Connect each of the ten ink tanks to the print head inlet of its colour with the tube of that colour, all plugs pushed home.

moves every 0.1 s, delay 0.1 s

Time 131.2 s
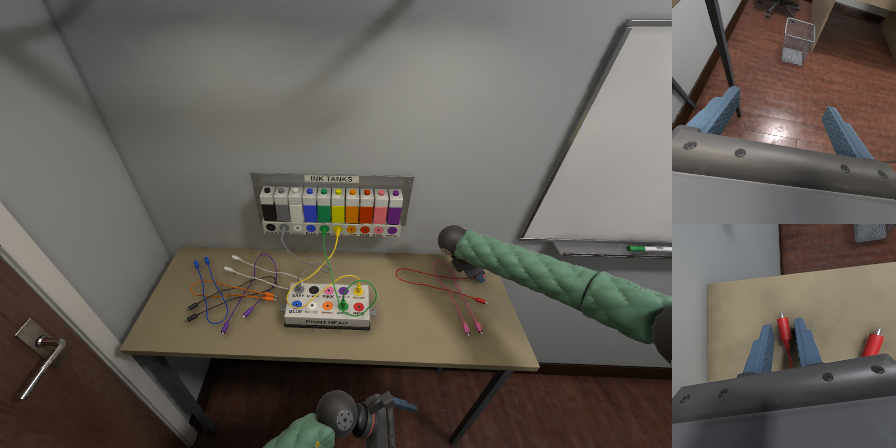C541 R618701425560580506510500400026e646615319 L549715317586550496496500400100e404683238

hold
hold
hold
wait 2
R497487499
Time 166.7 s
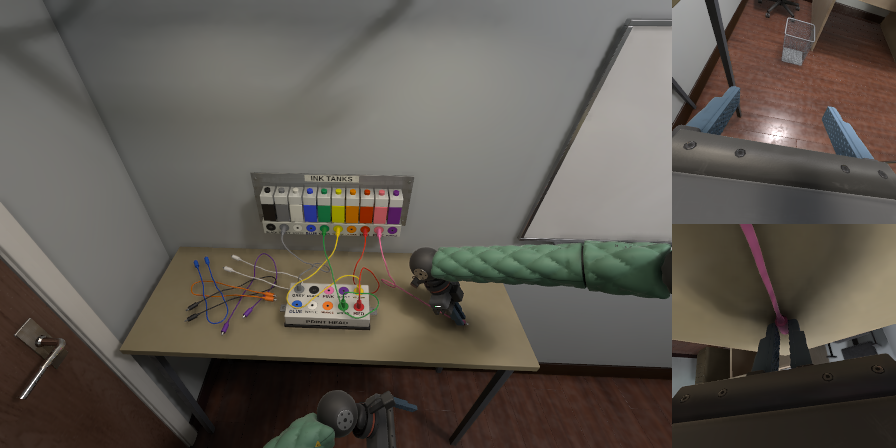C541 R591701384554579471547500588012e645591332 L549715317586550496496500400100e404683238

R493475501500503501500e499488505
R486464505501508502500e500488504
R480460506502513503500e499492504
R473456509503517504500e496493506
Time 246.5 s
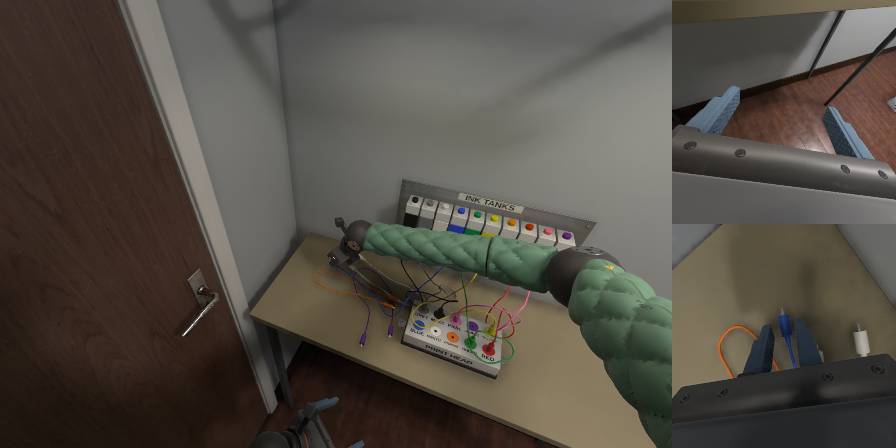C541 R501700440468588536574500568025e612609346 L509714324574550545552500415100e392673199

R500503499
hold
hold
R500498499500500501475
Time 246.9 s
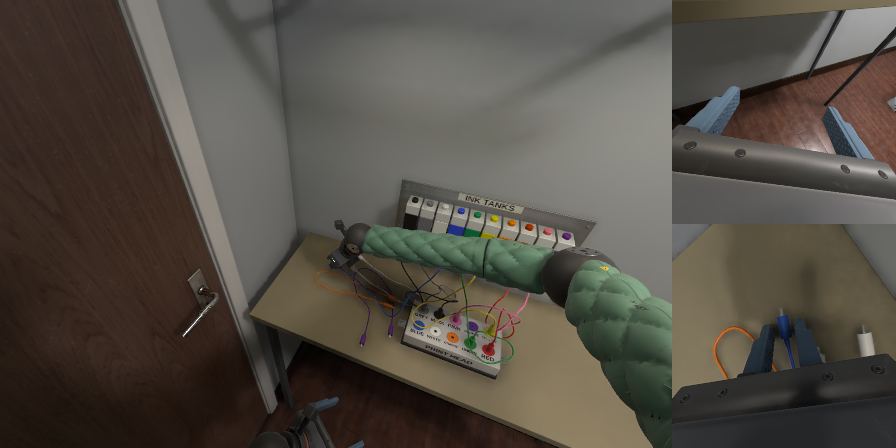C541 R501702440468588536574500568025e611610346 L509714324574550545552500415100e392673199

hold
hold
hold
hold
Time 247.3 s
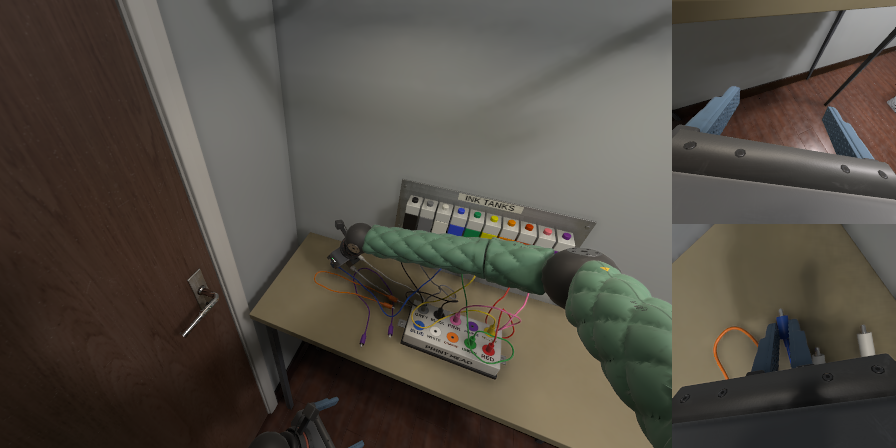C541 R500701440467587536574500568013e611610345 L509714324574550545552500415100e392673199

hold
R502488497500499499500
R504476495500496499500
R508466492499490499500
R513462489498484498500e518475503
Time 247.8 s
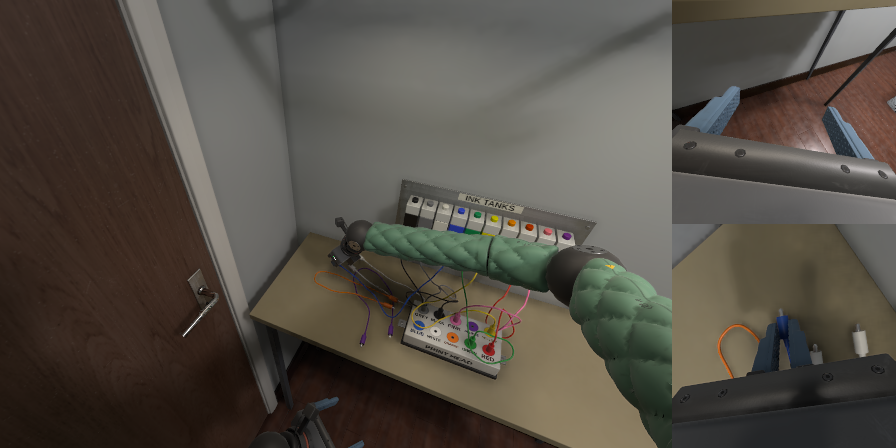C541 R502695439466588534571500571012e616605346 L509714324574550545552500415100e393673199

R518461486497479497500e519472503
R521461483497475496500e519472502
R524462481496474494500
R526465480496474493500
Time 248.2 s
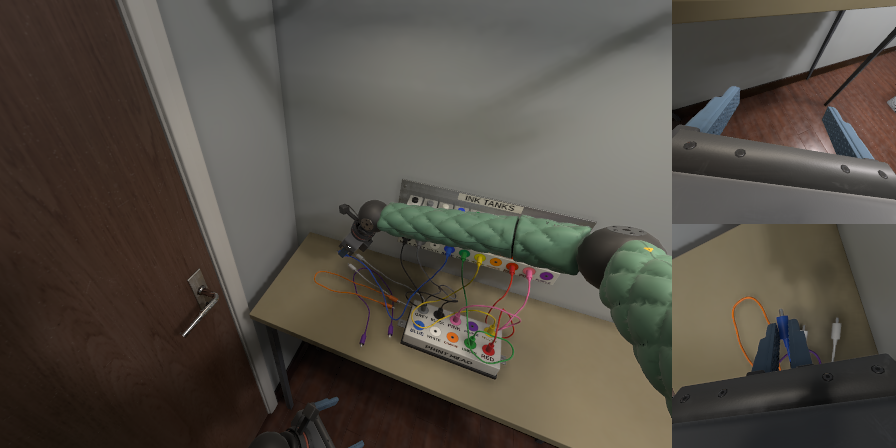C541 R508681434463590522550499587012e623596346 L509714324574550545552500415100e392673199

R527466478497474492500
R530468478498475491500
R531471477498476489500e513475499
R532472477499475488500e511474500
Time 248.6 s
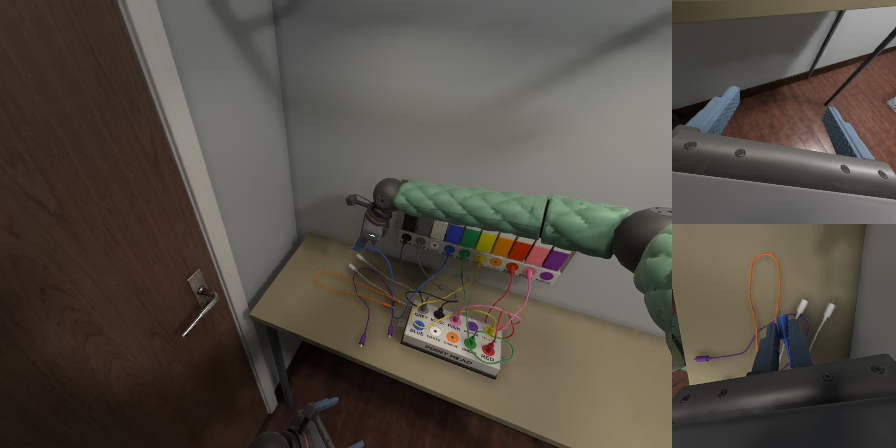C541 R521666424470595504511499599012e634582344 L509714324574550545552500415100e392673199

R532474477500475488500e511474499
R532476476501476488500e512476497
R533479475502477487500e514475495
R532481474503477486500
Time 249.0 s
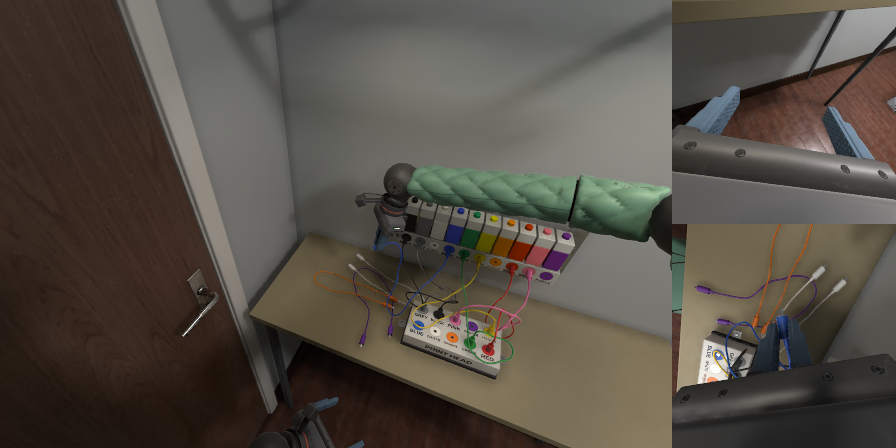C541 R535656415486599498475499597013e641571341 L509715324574550545552500415100e392673199

R531483473505477486500
R530485472507477486500
R528489472508478486500
R526493471509479486500
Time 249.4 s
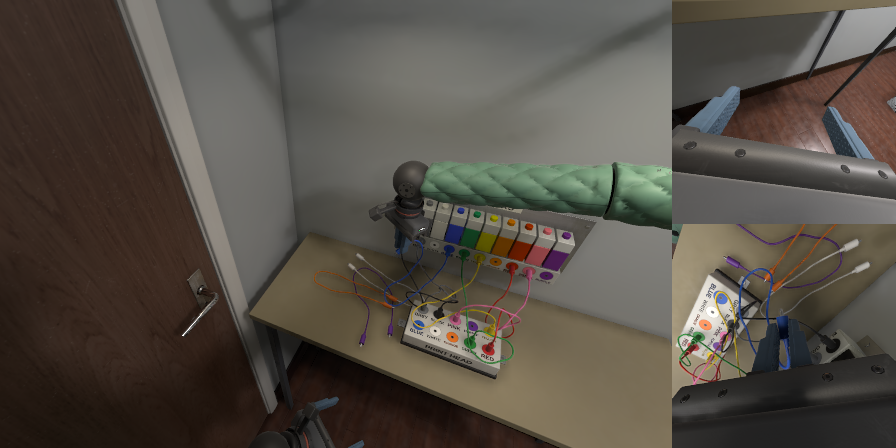C541 R548650404506600505445499583013e649562336 L509714324574550545552500415100e392673199

R522496470510479487500e516487487
R519499469511479488500e516490486
R514502469513479489500e515494486
R511506469514480490500e512500487
